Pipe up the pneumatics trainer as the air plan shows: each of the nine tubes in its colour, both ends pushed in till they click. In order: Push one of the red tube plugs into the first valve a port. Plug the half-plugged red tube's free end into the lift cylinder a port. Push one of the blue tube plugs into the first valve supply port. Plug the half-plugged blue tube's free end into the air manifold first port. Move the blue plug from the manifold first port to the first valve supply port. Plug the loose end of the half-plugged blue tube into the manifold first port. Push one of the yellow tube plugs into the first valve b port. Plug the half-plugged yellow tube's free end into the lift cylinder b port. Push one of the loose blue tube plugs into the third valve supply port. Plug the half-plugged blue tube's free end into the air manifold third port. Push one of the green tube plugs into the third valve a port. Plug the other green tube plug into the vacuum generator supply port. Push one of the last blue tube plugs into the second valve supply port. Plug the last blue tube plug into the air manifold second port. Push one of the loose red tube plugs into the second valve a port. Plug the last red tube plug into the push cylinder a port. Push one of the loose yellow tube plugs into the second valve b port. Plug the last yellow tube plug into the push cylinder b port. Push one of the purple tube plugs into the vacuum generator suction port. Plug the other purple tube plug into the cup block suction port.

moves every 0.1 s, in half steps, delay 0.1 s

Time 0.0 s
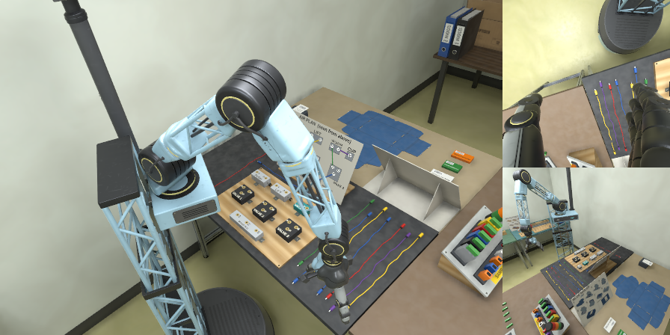C541 R531771407500600500468500595152t500408676i530590678m500590678r470590678e487596419

hold
Ri500503499r500503499
Ri500513494r500513494
Ri500520490r500520490
Ri500527483r500527483
Ri500521485r500521485
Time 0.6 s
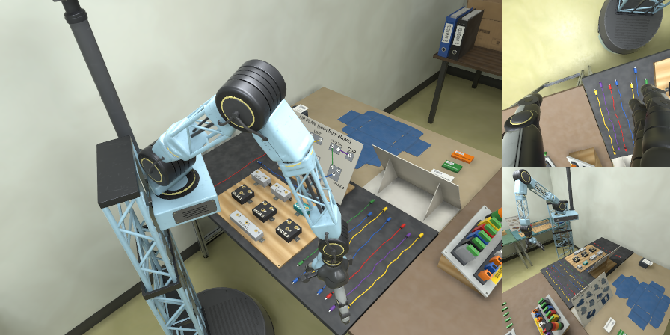C541 R531771407500600500468500595152t500407676i530610668m500590678r470610668e487596418

Ri500514489r500514489
Ri500507494r500507494
hold
hold
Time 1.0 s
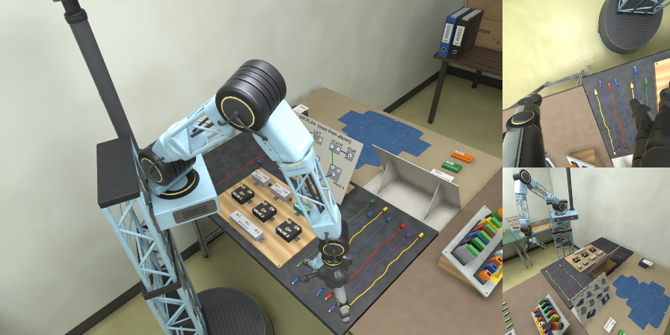C541 R531771407500600500468500595152t500407676i530624657m500590678r470624657e487596418

R500500502499500504500t500504500m500497500
R497500506497500507500t500507500m500493500
R490502518493500515500t500510500m500490500
R480506539491500523500t500510499m500490499e545506560
R468514561488500530500t500509499m500490499e554516566
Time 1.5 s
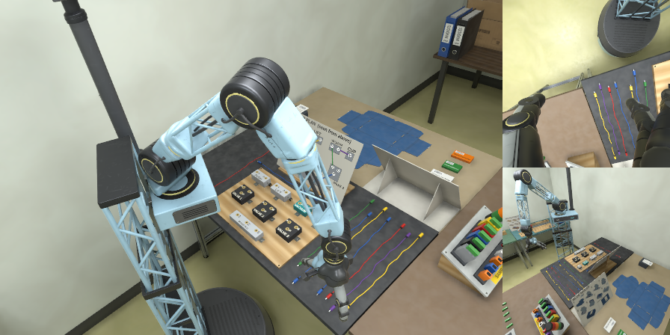C541 R529771409493600497468501595141t500416676i530625657m500581679r470625657e492597426

R455520577486500538500t500508500m500490500e563526573
R446524591488500540500t500507500m500490500e568532580
R441526603491502537500t500507500m500490500e566536582
R436528608492502533500t500507500m500489500e559538575
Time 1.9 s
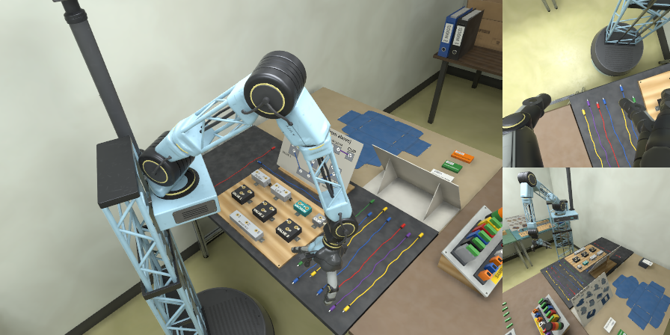C541 R521775423472595491468500595121t500425676i530625657m500570678r470625657e502601437

R434528609496502530500t500507500m500489500e553542565
R434528609499502526500t500508500m500489500e546542556
R434528607501502525500t500508500m500489500e541546549
R432528607503502525500t500509499m500489497
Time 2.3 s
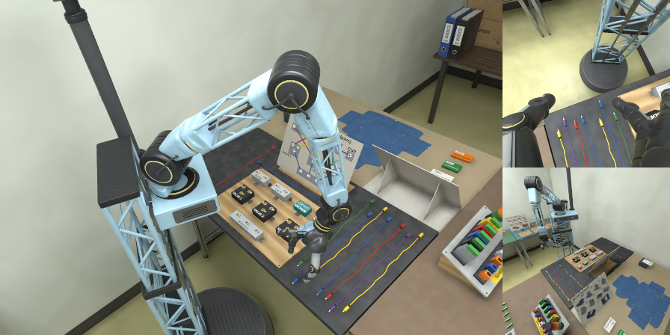C541 R507781445453587488470497595100t500433676i530625657m500556678r470625657e512608451

R434528607506502524500t500509500m500488492
R436528608508502522500t500509500m500489488
R434528607508502520500t500509500m500490486
R435530605510500520500t500509499m500490490
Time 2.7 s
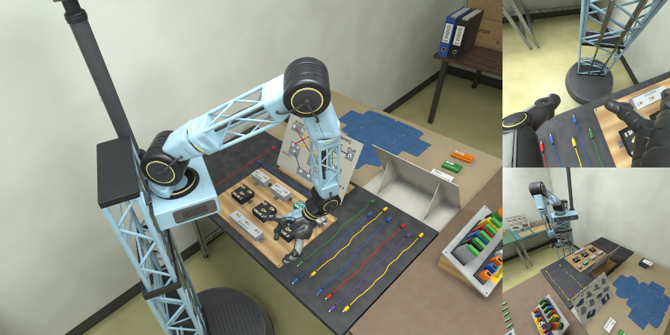C541 R491787470437577491472489595071t500444676i530625657m500539668r470625657e522621462

R434530607513500519500t500510495m500490495
R436528608513500519500t500510490m500490498
R437528606513500517500t500511486m500490499
R434530607513500515500t500510486m500495499
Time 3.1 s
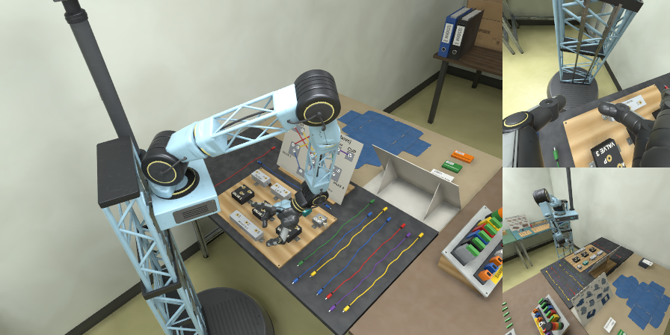C541 R477793492428569495473479594046t500457669i530625657m500526660r470625657e529635468

R434530607516500513500t500510491m500495500
R436530608516498513500t500508496m500496500
R436528608514498511500t500507499e518576542
R434530607514498511500t500506501e516574554
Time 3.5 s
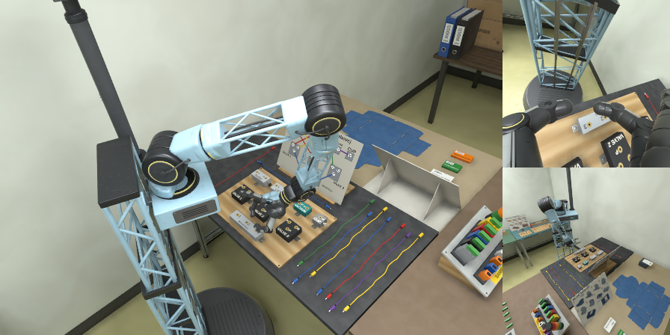C541 R463799515421561499474467591028t500469657i530625657m500520660r470625657e533651477

R434530607515498509500t500506501e512576553
R436530608513498509500t500505500
R436530608513496507500t500505500
R436530610511496504500t500500499
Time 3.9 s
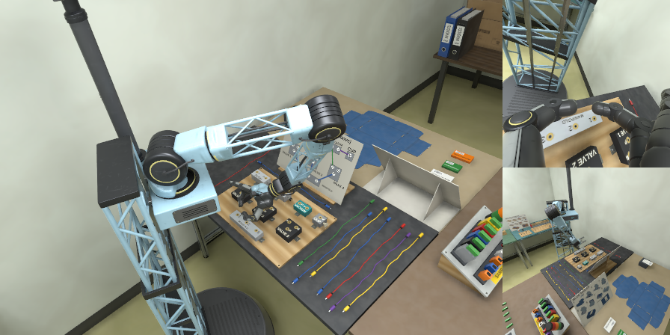C541 R451804534417556502474459588021t500474658i530625657m500519660r470625657e535663487

R434532609509496504500t500501499i500498502m500496499r500498502
R436532608507496503500t500501500i500501500m500500501r500501500
R436532608506494501500t500501500i500501500m500499500r500501500
R436530610504492499500t500503499i500498502m500497498r500498502
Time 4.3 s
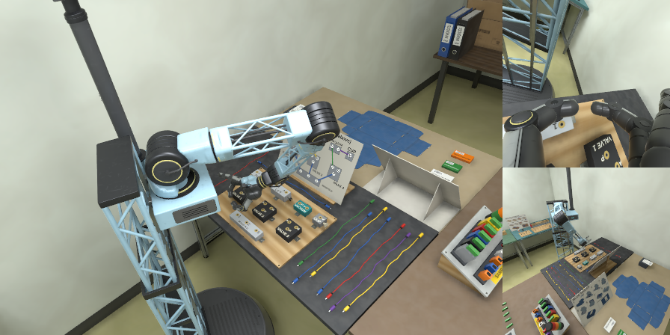C541 R436811559415552501472453584018t500476658i530625657m500518660r470625657e532681509

R436532612501490496500t500502500i500499500m500501500r500499500
R436532610497490493500
R437532604495490493500i500501499r500501499e433524634
R439532604494488491500i500503497r500503497e427526626
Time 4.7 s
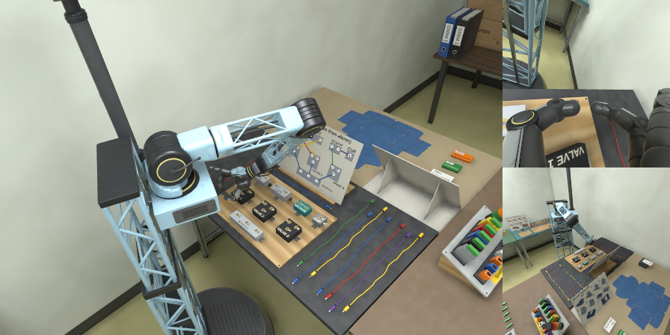C541 R422818582416554493464455582016t500478657i530620661m500518660r470620661e521688536

R437534606488484488500i500503497r500503497e423544611
R439540602483480484500i500505496r500505496e414556606
R446548587477478481500e402560605
R454554570476478479500i500505496r500505496e393554601
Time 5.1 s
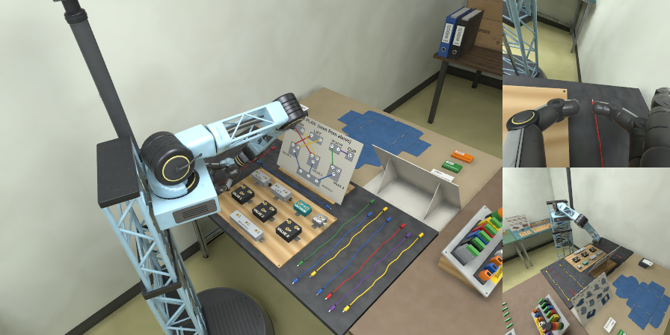C541 R411824601422558479452464580017t500478658i530620661m500519660r470620661e508695554

R465558546479484480500i500503497r500503497
R475556526487488485500
R486542508494494491500
R494528501497498495500
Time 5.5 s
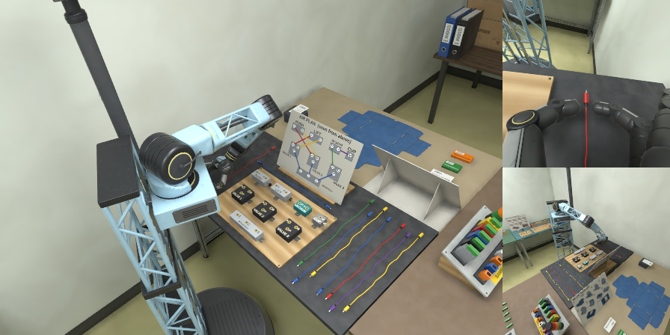C541 R403836611433563461439483577017t500478658i530624657m500519660r470624657e487706571

R498512498
hold
hold
hold
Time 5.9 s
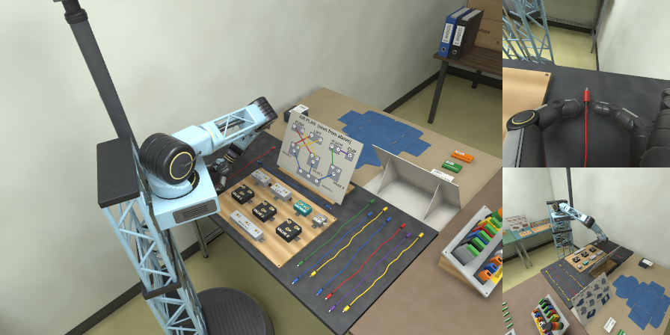C541 R402840611434563459438486577017t500478658i530625656m500519660r470625656e484708573

R500500500
R496502497
R493504497
R491504494
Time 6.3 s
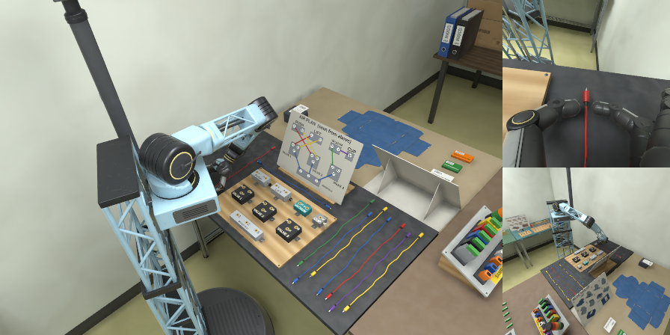C541 R402840611434564459438486577017t500478658i530625656m500519660r470625656e484708573

R491502496
R491502494
R491504494
R491506494
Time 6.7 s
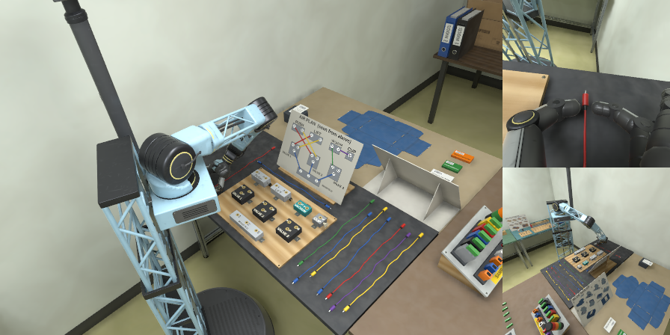C541 R400841610435564459438486577017t500478658i530625656m500519660r470625656e484709574

R493506497502500500500
R493506497
R494506497
R494508497
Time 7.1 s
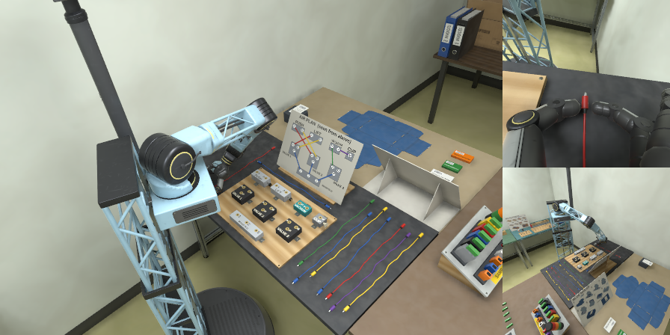C541 R398842609434564460438485577017t500478658i530625656m500519660r470625656e483710574

R494510497
R496510497
R498510498
R498510498
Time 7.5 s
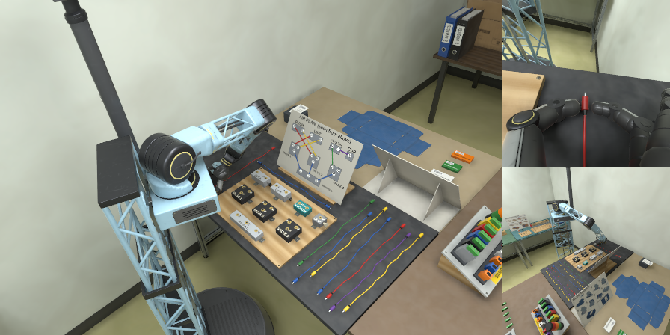C541 R397844609434564460438485577017t500478658i530625656m500519660r470625656e482712574

R498510498
R500500500t500500501
R500498500
hold
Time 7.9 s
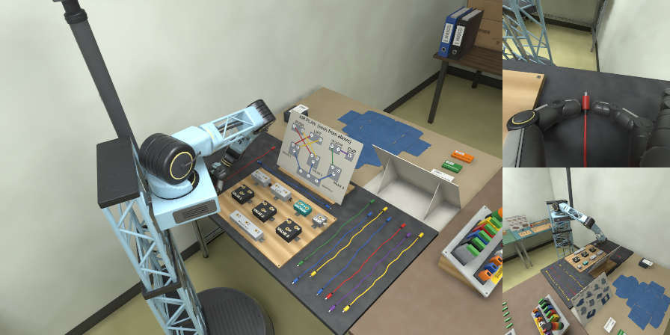C541 R398844609435564459438485577016t500479658i530625656m500519660r470625656e482711574

hold
hold
hold
Rt500502500m500498500
R498500498t500505500m500495500
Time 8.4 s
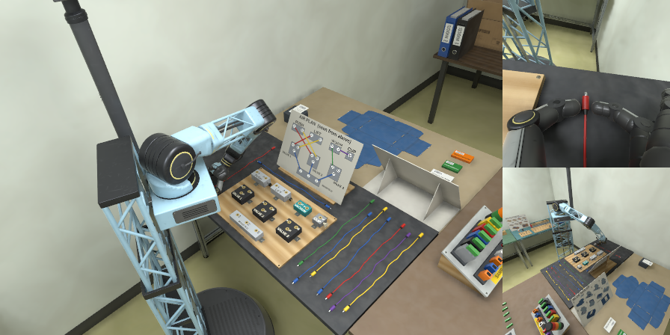C541 R397844609435564459438485577016t500479658i530625656m500519660r470625656e482711574

hold
Rt500504500m500495500
Rt500504500m500495500
Rt500504500m500495500
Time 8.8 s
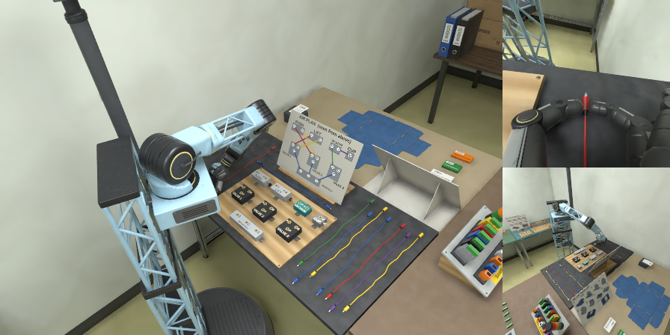C541 R397844608434564460438485577006t500484658i530625656m500513660r470625656e482712574

Rt500500499m500499499
R500500500t500504496i500496504m500491494r500496504
Rt500509493i500493506m500484489r500493506
Rt500512492i500493506m500480487r500493506
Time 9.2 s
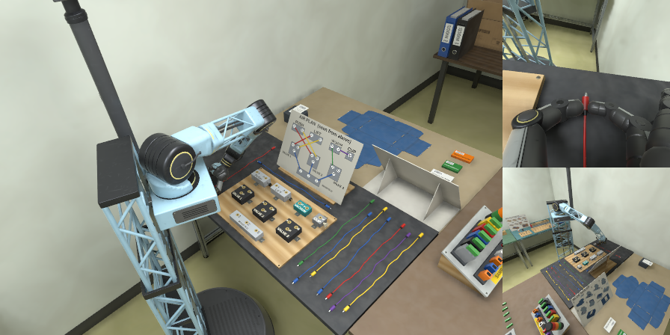C541 R397844609434564460438485577005t500484658i530624658m500512660r470624658e482712574

R500498500t500510494i500492506m500483490r500492506
R500490500i500492506r500492506
R500478498502498498500t500511493i500492506m500482489r500492506
R502460498509498498500t500512493i500492505m500481488r500492505
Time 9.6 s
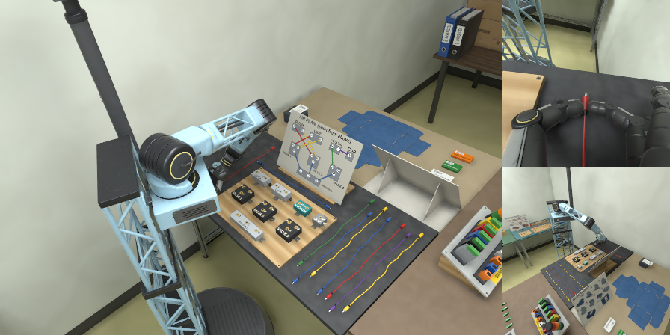C541 R397843609434564460438485577005t500484658i530614666m500512660r470614665e482711574

R507446497519496496500t500508495i500492505m500486492r500492505
R520440494536494493500t500506497i500492505m500490495r500492505
R529440489549492491500i500492505r500492505
R540438485557490489500t500507496i500493503m500489494r500492505
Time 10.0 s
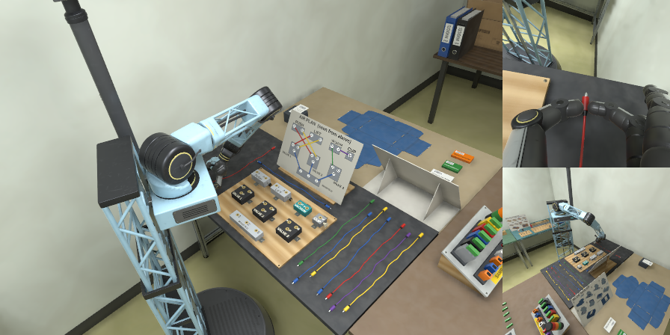C541 R401831608440575473433471569005t500484658i530603673m500512660r470604672e492691571

R544438484562490488500i500496502m500488493r500494503
R552442482563488488500i500497501m500489494
R559450481563488488500t500508495i500496502m500487492
R576462478563488488500t500510494i500497501m500485491r500498501
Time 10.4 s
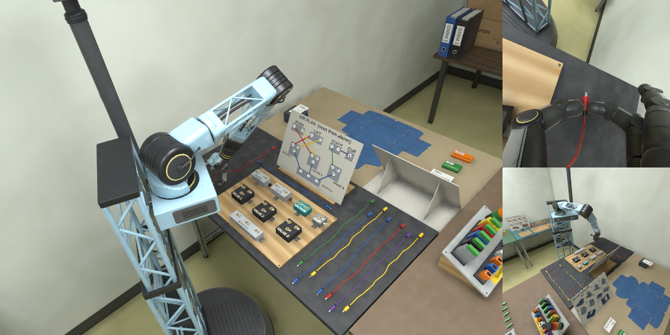C541 R412820605448585505425451544005t500484658i530597675m500512660r470598675e501666562

R588472476562486486500t500511494i500497501m500483490r500497501
R596486478559480481500t500512493m500481488
R595496482552472475500t500513492m500480487
R582502485547468468500
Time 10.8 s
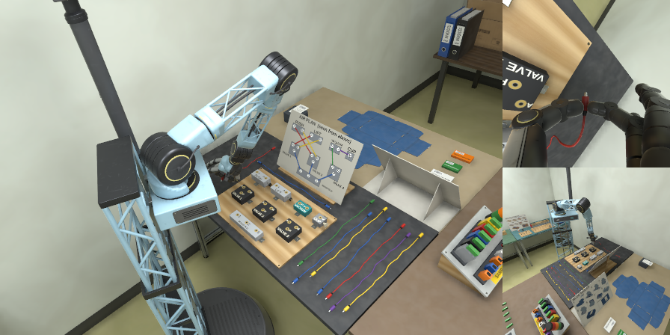C541 R431816601456583534414450511004t500484658i530594676m500512660r470594676e503653557

R569502489543464466500e444464548
R557502491541462465500e446478549
R553506492539464465500e457498541
R546514493539466467500
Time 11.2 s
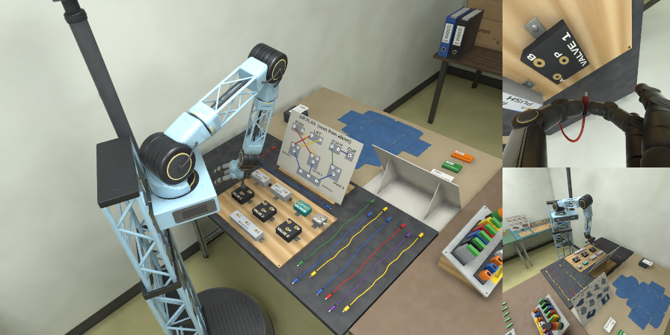C541 R444816599464580548407474474005t500484658i530594676m500512660r470594676e494648565

R536526495534468470500
R527538495527474477500
R519544496520482483500
R511538496512492490500
